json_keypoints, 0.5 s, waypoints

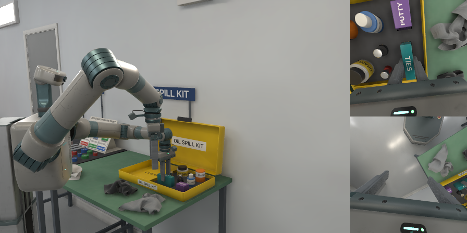R 505 -133 322, 0 0 -100, 0 100 0, 128. L 596 306 73, 0 0 -100, -76 -65 0, 29. Base. Camera 436 -1297 697, 14 98 -16, 99 -14 -1
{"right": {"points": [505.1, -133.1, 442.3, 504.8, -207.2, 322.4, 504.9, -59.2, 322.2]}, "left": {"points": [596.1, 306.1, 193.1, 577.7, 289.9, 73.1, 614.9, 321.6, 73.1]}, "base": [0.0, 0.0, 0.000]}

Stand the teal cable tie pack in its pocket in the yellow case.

{"right": {"points": [505.1, -133.0, 442.3, 504.9, -207.2, 322.4, 505.0, -59.2, 322.2]}, "left": {"points": [595.9, 306.3, 174.0, 579.8, 292.1, 54.0, 612.6, 320.0, 54.0]}}
